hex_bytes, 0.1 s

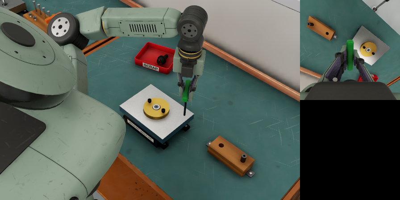R 105 784 789, 0 100 -1, -98 0 21, 14. Base. Camera 1006, 0 72 69, 100 1 0

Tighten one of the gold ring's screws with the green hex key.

79987A80A801806566FFF800800800
